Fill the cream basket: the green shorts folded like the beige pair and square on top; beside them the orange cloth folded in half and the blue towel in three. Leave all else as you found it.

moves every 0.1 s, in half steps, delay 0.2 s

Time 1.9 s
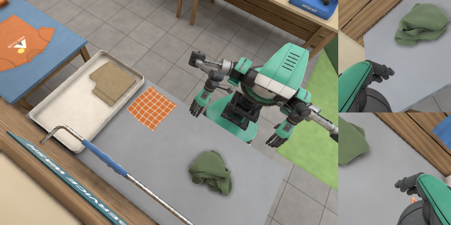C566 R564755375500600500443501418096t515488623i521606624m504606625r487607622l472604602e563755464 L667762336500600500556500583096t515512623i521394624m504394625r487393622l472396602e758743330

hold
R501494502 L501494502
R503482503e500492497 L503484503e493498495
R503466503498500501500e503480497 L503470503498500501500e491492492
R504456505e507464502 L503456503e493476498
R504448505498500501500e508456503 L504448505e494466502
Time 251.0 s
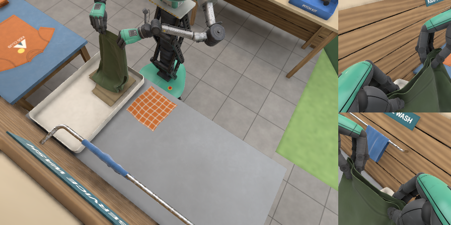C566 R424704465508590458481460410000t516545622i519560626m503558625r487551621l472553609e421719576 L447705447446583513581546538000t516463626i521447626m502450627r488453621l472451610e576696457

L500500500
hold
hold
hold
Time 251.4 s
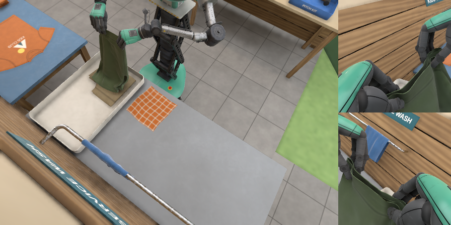C566 R424704465508591458481460410000t516545622i519560626m503558625r487551621l472553609e421719576 L447706448447584513581546537000t516463626i521447626m502450627r488453621l472451610e576696457

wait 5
R499494498 L499492498
R497486497 L497486497
R493476492500498500500 L493474492
R488466486502498499500 L492464488499500498500
R484456482502496499500 L488454484
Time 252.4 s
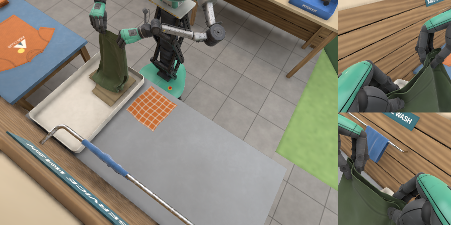C566 R423703465508590458481460410000t516545622i519560626m503558625r487551621l472553609e421718575 L447704447447584513581546537000t516463626i521447626m502450627r488453621l472451610e575695457

R483450480 L486448481500500497500
R480446477499496498500 L483444480
R479444476500494497500 L484442479
R478444474502494499500 L483442478499502498500
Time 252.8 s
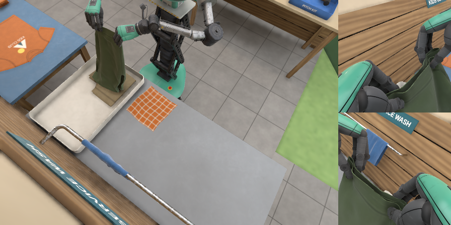C566 R420694461510591459483461409000t516545622i519560626m503558625r487551621l472553609e418713569 L444696444448584513581545537000t516463626i521447626m502450627r488453621l472451610e570693454

R479446473502494499500 L482442476500502497500
R479450473499494498500 L482446476
R476456473499494498500 L482454476499500498500
R478466474499494498500 L480464477499502498500
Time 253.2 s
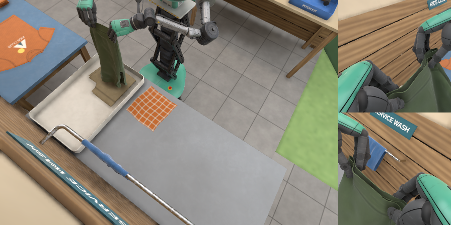C566 R415682455513591460487462408000t516545622i519560626m503558625r487551621l472553609e415702558 L440683439450585514583543537000t516463626i521447626m502450627r488453621l472451610e561687451

R479474476500496497500 L482472479500502497500
R479482476502496499500 L483480478
R480488475502494499500 L483486478500500497500
R479492473502494499500 L482492476500502497500
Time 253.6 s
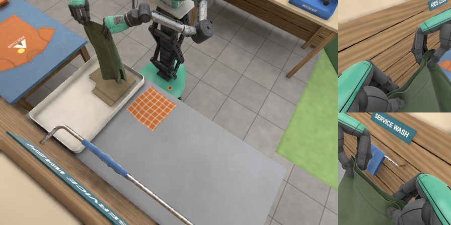C566 R411676450516591461489462408000t516545622i519560626m503558625r487551621l472553609e415697553 L436676434451586514584542536000t516463626i521447626m502450627r488453621l472451610e555684450

R476492473502494499500 L479490473
R475492471501494502500 L478492472502502499500
R475492471503494500500 L478492472502502496500
R475492471503494500500 L478492472
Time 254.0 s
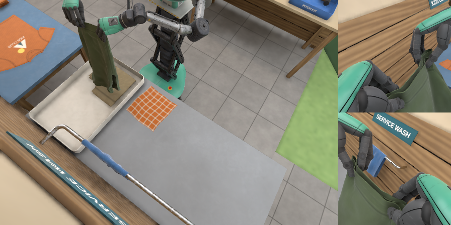C566 R406674444520591463494464407000t516545622i519560626m503558625r487551621l472553609e416689547 L431674428453587515585540535000t516463626i521447626m502450627r488453621l472451610e546681451

R475492471502494499500 L476490473500502497500
R475494471502494499500 L479492473500502497500
R476494473502494499500 L479494476502502499500
R478494474503494500500 L482494476502502499500
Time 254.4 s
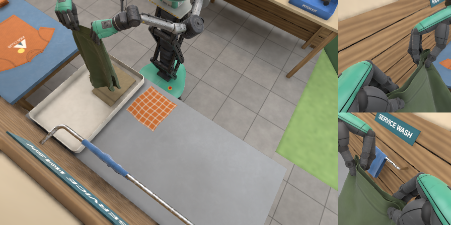C566 R401673438521591466497465406000t516545622i519560626m503557625r487551621l472553609e417682542 L427673423455588516586538534000t516463626i521447626m502450627r488453621l472451610e540677451

R480494477 L483494478500502497500
R484494482500496500500 L486494481
R487496488500496500500 L488496486502502499500
R492496491 L492496491
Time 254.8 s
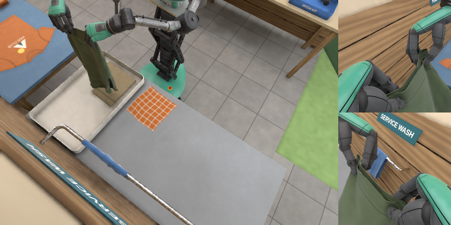C566 R397672432524592468501467406000t516545622i519560626m503557625r487551621l472553609e420671537 L423672418457589518587536533000t516463626i521447626m502450627r488453621l472451610e532673453

R495496494 L496496495
L500496497
hold
hold
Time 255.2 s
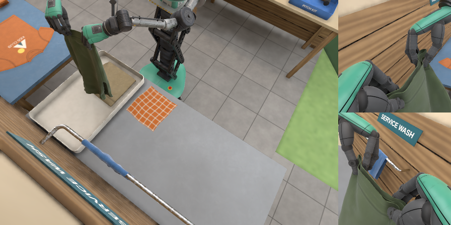C566 R395672430525592469503467406000t516545622i519560626m503557625r487551621l472553609e423662534 L421672416458589519588535532000t516463626i521447626m502450627r488453621l472451610e528670455

hold
hold
B502500500
B507500500
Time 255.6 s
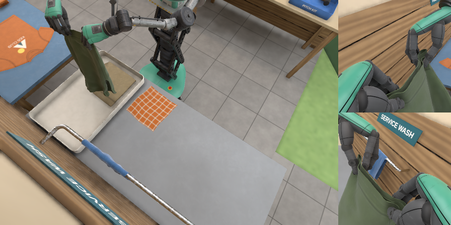C566 R395672430524592469503467406000t516545622i519560626m503557625r487551621l472553609e423662534 L421672416458589519588535532000t516463626i521447626m502450627r488453621l472451610e528670455

B515500500
B522500500
B528500500
B531500500
